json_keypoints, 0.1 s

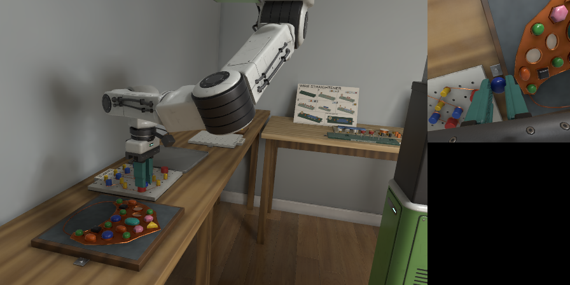R 661 125 75, 0 0 -100, 12 99 0, 22. Base. Camera 279 904 431, 22 -94 -27, -97 -25 5
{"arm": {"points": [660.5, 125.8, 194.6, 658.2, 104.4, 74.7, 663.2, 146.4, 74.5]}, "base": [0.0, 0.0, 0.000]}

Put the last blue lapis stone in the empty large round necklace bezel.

{"arm": {"points": [651.3, 171.0, 184.7, 650.1, 160.8, 64.7, 652.6, 180.6, 64.6]}}
